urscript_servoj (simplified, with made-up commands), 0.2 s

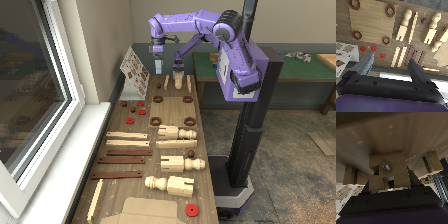R joints 91 74 32 57 140 91 10, 362 -532 24, 0 70 -72, -100 -1 0, 62. L joints 156 12 38 90 4 -93 66, 480 95 421, 0 0 -100, 0 100 0, 94. Torso joints 825. Base. Camera 411 1128 897, 2 -80 -60, -100 -2 0
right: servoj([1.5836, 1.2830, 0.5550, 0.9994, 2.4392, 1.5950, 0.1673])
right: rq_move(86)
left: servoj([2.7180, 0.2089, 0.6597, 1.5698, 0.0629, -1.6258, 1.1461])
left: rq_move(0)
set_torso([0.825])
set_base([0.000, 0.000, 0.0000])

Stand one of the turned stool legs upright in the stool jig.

right: servoj([1.5732, 1.2789, 0.5562, 0.9931, 2.4469, 1.5952, 0.1606])
right: rq_move(141)
left: servoj([2.7155, 0.2054, 0.6605, 1.5648, 0.0651, -1.6285, 1.1473])
set_base([0.000, 0.000, 0.0002])
